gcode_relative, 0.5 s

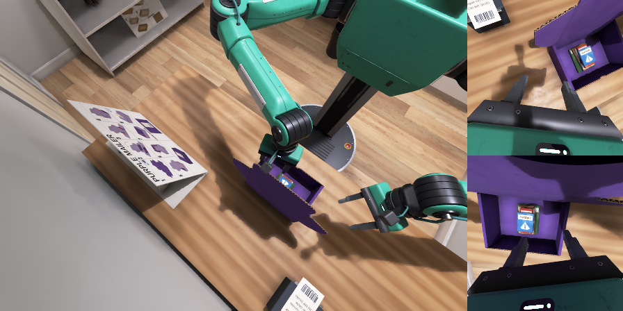R 627 -60 991, 11 5 -99, 26 -96 -2, 66. L 612 194 1008, 36 -28 -89, -57 -82 3, 64. Base. Camera 864 -19 1628, -26 -23 -94, -65 76 -1

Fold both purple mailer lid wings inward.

T1 G91 G1 X21.9 Y-71.3 Z52.9 A1.2 B-7.5 C18.2 S65.6
T2 G91 G1 X45.3 Y-31.9 Z30.9 A-5.1 B-9.5 C-9.0 S63.7
